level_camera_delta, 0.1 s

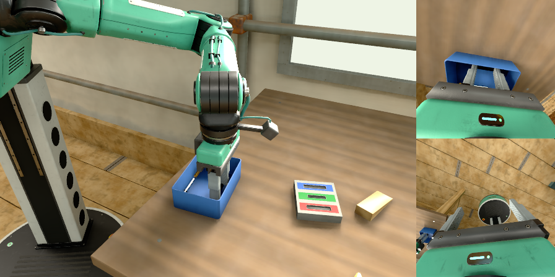R -533 181 153, 0 100 0, -100 0 -6, 110. L 12 436 503, 0 100 0, -37 0 -93, 39. Camera 1313, -1 54 84, 100 2 0

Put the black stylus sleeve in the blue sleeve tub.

R500500500500500500500 L500504500500500500490
